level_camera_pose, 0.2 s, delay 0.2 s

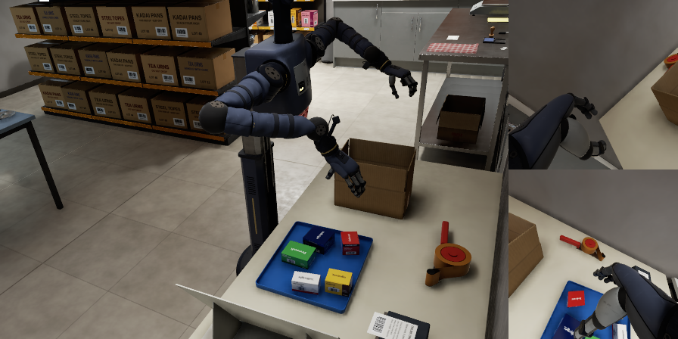R 231 751 1188, -3 97 25, 82 17 -55, 96, tips 15 -11 123, 21 105 125, 4 105 125, -13 105 122, -28 104 103. L 580 674 1732, 25 94 -23, -71 34 62, 50, tips 15 -14 125, 24 -79 125, 6 -79 125, -10 -40 66, -21 -39 60. Base. Camera 1786, -4 49 87, 100 9 0
R558688547497597525582517445096t500500500i500500500m500500500r500500500l500500500 L645668683525594477429534562050t500500500i500500500m500500500r500500500l500500500 B500500500

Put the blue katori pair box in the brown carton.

R540710549502596527581514443096 L645669683525594477429534562050
